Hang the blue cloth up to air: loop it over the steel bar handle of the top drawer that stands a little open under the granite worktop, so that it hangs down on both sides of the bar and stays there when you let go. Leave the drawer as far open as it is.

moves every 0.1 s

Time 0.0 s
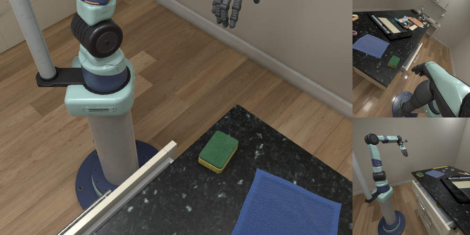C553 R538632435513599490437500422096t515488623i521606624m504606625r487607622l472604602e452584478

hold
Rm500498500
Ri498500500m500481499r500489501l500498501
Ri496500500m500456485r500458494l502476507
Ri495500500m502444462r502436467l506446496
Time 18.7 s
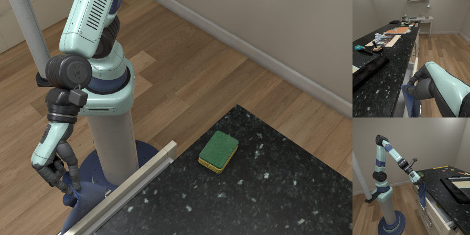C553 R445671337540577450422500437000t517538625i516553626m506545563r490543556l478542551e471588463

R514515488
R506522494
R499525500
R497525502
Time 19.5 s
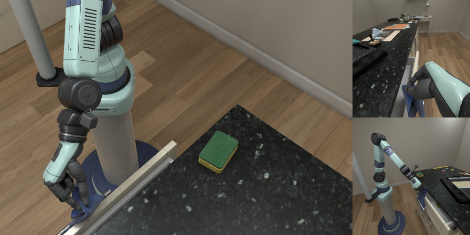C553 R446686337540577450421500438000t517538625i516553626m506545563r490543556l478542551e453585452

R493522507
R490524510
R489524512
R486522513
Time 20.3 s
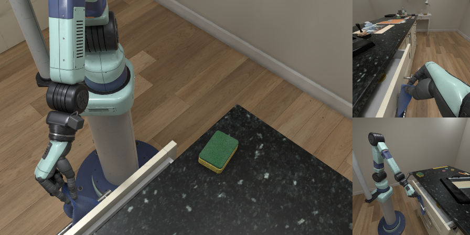C553 R434701348539578451422500437000t517538625i516553626m506545563r490543556l478542551e442585446

R469521528503499502500
R470529527503500502500
R475539523503500502500
R482548517503499502500
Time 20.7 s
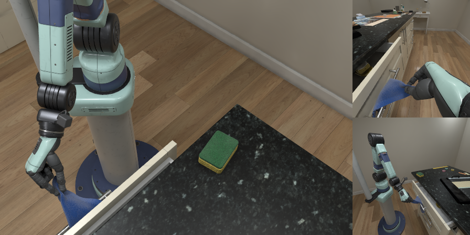C553 R423712357537581454422500437000t517538625i516553626m506545563r490543556l478542551e437586442

R491553509
R499553501
R507552493
R513546488
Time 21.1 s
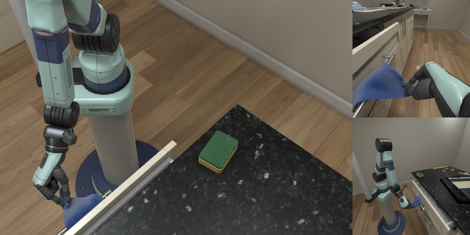C553 R423732357537582456423501436000t517538625i516553626m506545563r490543556l478542551e433596418

R517537484
R516527484
R514519487
R509512492
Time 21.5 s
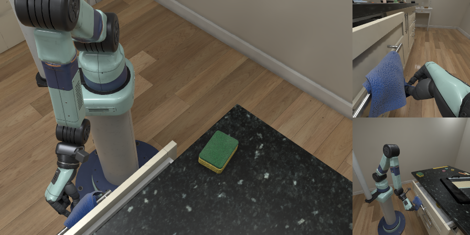C553 R429742352537582456423500436000t517538625i516553626m506545563r490543556l478542551e436607404

R505506496
hold
hold
hold
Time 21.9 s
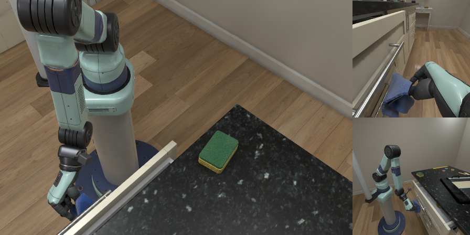C553 R430743351537582456423500436000t517538625i516553626m506545563r490543556l478542551e437608403

hold
hold
hold
hold
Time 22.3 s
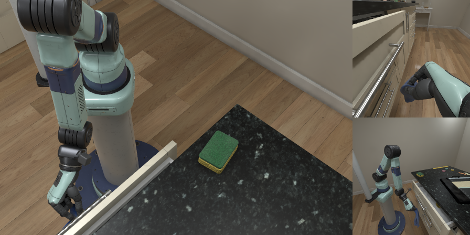C553 R430743351537582456423500436000t517538625i516553626m506545563r490543556l478542551e437608403

hold
hold
hold
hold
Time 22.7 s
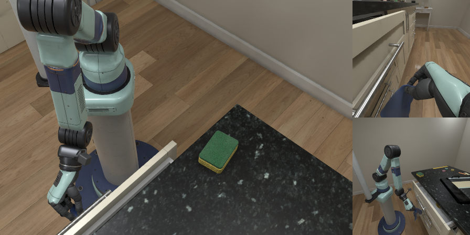C553 R430743351537582456423500436000t517538625i516553626m506545563r490543556l478542551e437608403

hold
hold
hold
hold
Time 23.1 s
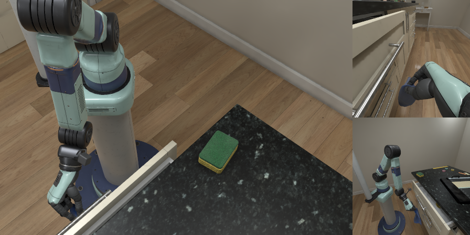C553 R430743351537582456423500436000t517538625i516553626m506545563r490543556l478542551e437608403

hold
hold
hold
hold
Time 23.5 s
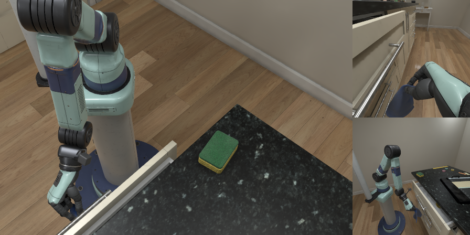C553 R430743351537582456423500436000t517538625i516553626m506545563r490543556l478542551e437608403

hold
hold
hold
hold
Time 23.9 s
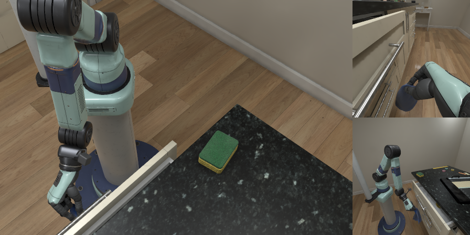C553 R430743351537582456423500436000t517538625i516553626m506545563r490543556l478542551e437608403

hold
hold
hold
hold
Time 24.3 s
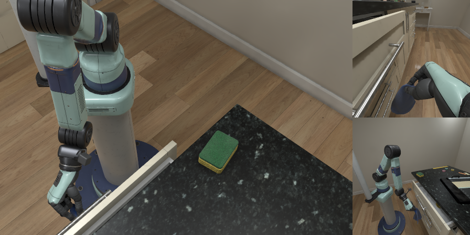C553 R430743351537582456423500436000t517538625i516553626m506545563r490543556l478542551e437608403

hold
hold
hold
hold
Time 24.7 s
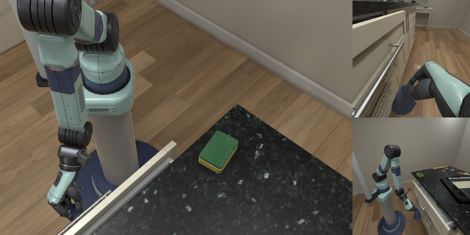C553 R430743351537582456423500436000t517538625i516553626m506545563r490543556l478542551e437608403

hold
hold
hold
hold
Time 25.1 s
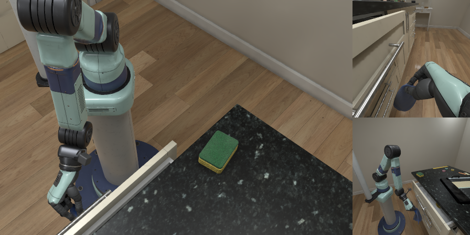C553 R430743351537582456423500436000t517538625i516553626m506545563r490543556l478542551e437608403

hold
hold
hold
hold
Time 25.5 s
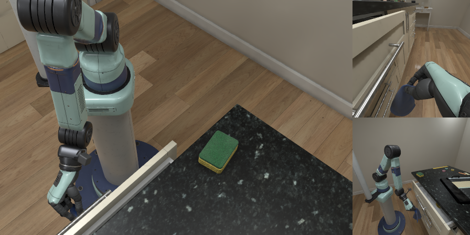C553 R430743351537582456423500436000t517538625i516553626m506545563r490543556l478542551e437608403

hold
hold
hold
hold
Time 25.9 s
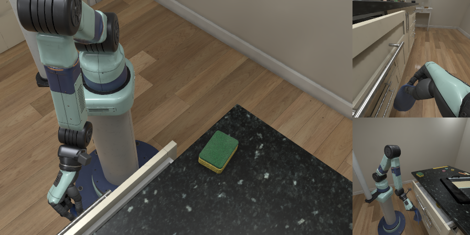C553 R430743351537582456423500436000t517538625i516553626m506545563r490543556l478542551e437608403

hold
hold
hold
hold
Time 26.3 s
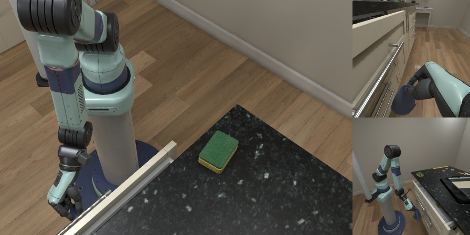C553 R430743351537582456423500436000t517538625i516553626m506545563r490543556l478542551e437608403

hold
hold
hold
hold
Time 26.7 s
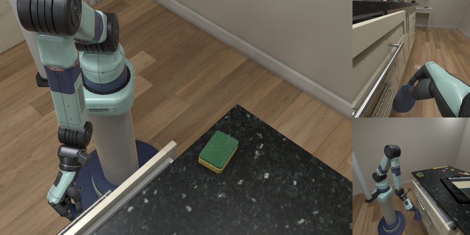C553 R430743351537582456423500436000t517538625i516553626m506545563r490543556l478542551e437608403

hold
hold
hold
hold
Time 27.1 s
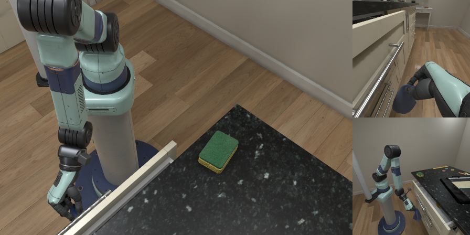C553 R430743351537582456423500436000t517538625i516553626m506545563r490543556l478542551e437608403

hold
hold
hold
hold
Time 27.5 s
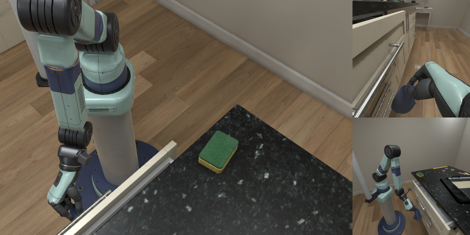C553 R430743351537582456423500436000t517538625i516553626m506545563r490543556l478542551e437608403

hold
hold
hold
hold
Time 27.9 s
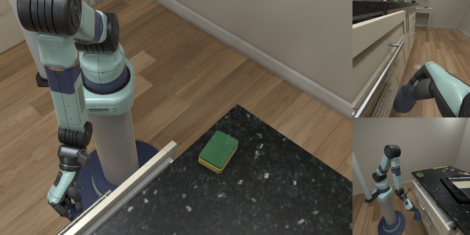C553 R430743351537582456423500436000t517538625i516553626m506545563r490543556l478542551e437608403

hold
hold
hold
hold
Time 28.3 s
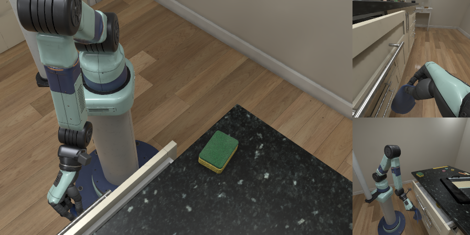C553 R430743351537582456423500436000t517538625i516553626m506545563r490543556l478542551e437608403

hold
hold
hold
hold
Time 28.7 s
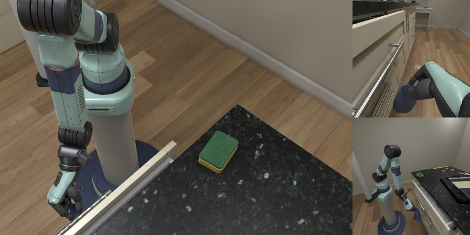C553 R430743351537582456423500436000t517538625i516553626m506545563r490543556l478542551e437608403

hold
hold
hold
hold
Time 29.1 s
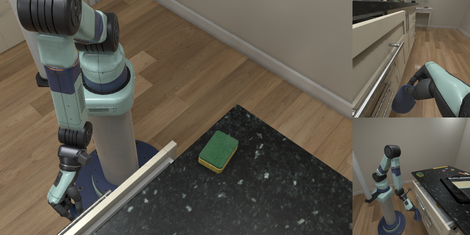C553 R430743351537582456423500436000t517538625i516553626m506545563r490543556l478542551e437608403

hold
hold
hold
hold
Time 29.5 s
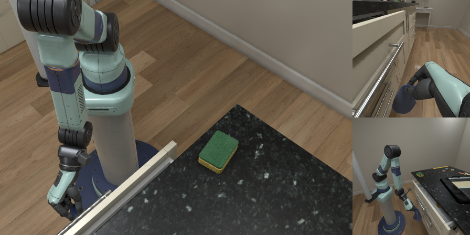C553 R430743351537582456423500436000t517538625i516553626m506545563r490543556l478542551e437608403

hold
R497494502500500501500
R494487505
R491479509
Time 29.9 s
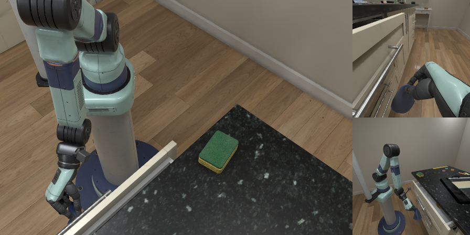C553 R428740352536582456423500436000t517538625i516553626m506545563r490543556l478542551e437606405

R490475511
R489469512
R490463511
R491457509
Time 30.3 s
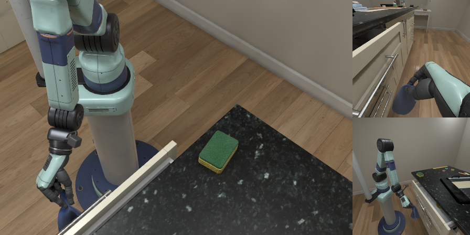C553 R425728356536582456423500437000t517538625i516553626m506545563r490543556l478542551e436597417

R495453506499500499500
R497450503
R498449502499501499500
R499449501
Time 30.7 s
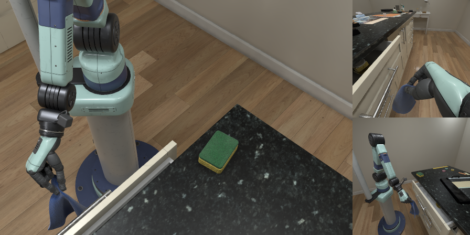C553 R423709358537581454422500437000t517538625i516553626m506545563r490543556l478542551e437586440

R499449501499501499500
R500449500
R501449500498500499500
R502449499498500499500
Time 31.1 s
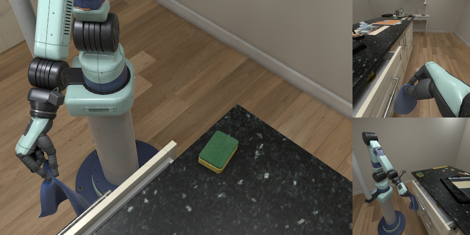C553 R423691358537580453422499438000t517538625i516553626m506545563r490543556l478542551e439582463

R501449499498500499500
R502450498499500498500
R503450497499500499500
R505453496499498499500e506504529
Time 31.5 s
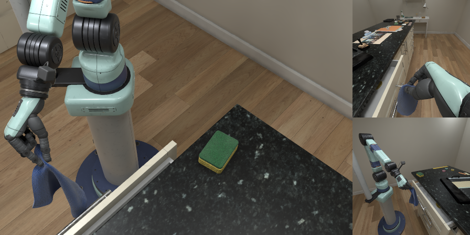C553 R424672357538579452422500438000t517538625i516553626m506545563r490543556l478542551e441583479

R506457495498496499500e502503522
R507464493499494499500
R507469493499494499500
R506475493499494499500
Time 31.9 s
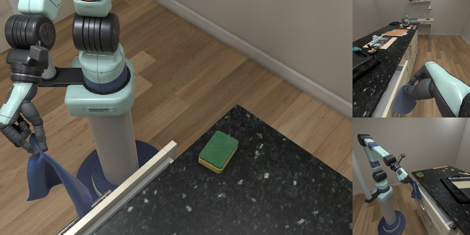C553 R427659355542578453426500432000t517538625i516553626m506545563r490543556l478542551e441584486

R506480494499495499500
R504486495500496499500
R503490497
R501495499500499500500
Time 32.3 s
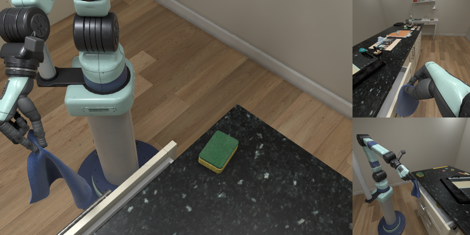C553 R428653353545577455429500429000t517537625i516553626m506545563r490543556l478542551e440584487

hold
hold
hold
R500500500
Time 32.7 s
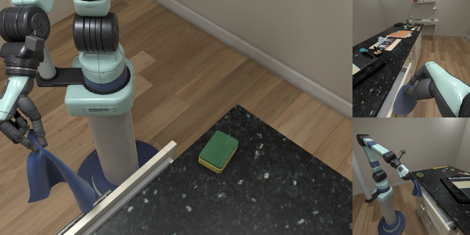C553 R428653353545577455429500429000t517537625i516553626m506545563r490543556l478542551e440584487

hold
hold
hold
hold
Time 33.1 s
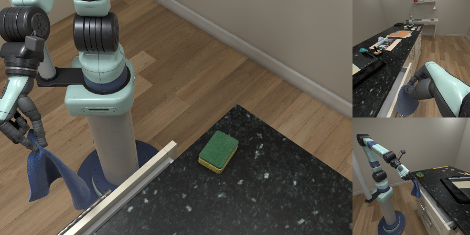C553 R428653353545577455429500429000t517537625i516553626m506545563r490543556l478542551e440584487

hold
hold
hold
hold
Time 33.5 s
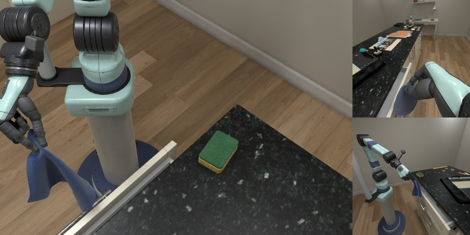C553 R428653353545577455429500429000t517537625i516553626m506545563r490543556l478542551e440584487

hold
hold
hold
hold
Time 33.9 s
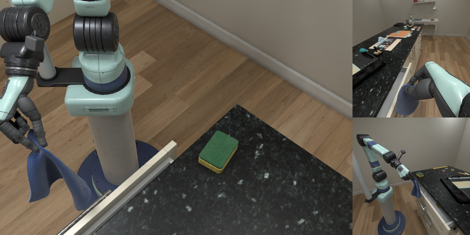C553 R428653353545577455429500429000t517537625i516553626m506545563r490543556l478542551e440584487

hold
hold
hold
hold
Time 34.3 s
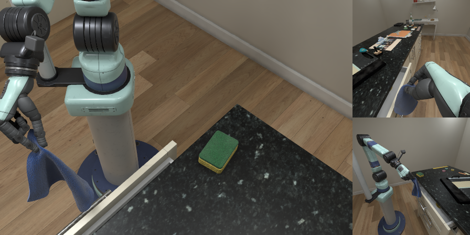C553 R428653353545577455429500429000t517537625i516553626m506545563r490543556l478542551e440584487

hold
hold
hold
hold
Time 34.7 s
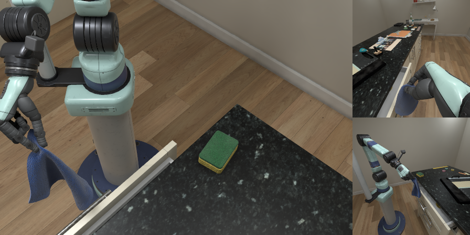C553 R428653353545577455429500429000t517537625i516553626m506545563r490543556l478542551e440584487

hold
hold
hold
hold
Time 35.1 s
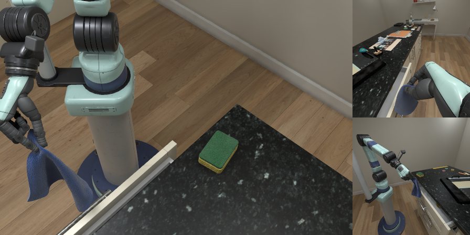C553 R428653353545577455429500429000t517537625i516553626m506545563r490543556l478542551e440584487

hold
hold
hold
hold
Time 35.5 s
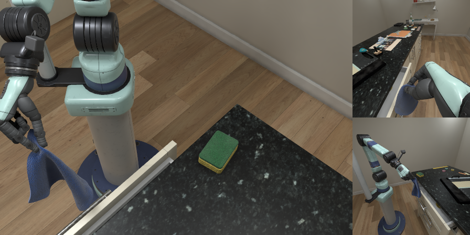C553 R428653353545577455429500429000t517537625i516553626m506545563r490543556l478542551e440584487

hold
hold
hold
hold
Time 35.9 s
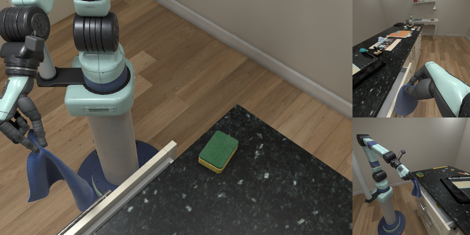C553 R428653353545577455429500429000t517537625i516553626m506545563r490543556l478542551e440584487

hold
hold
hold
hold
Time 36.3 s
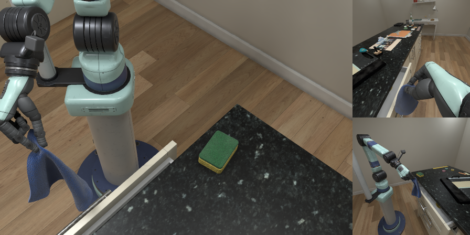C553 R428653353545577455429500429000t517537625i516553626m506545563r490543556l478542551e440584487

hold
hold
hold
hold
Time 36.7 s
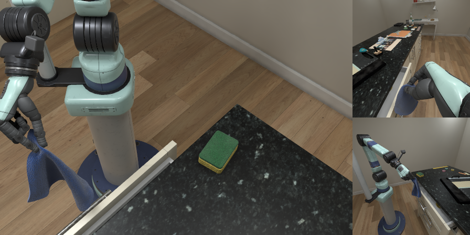C553 R428653353545577455429500429000t517537625i516553626m506545563r490543556l478542551e440584487

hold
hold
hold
R502504500500499500500
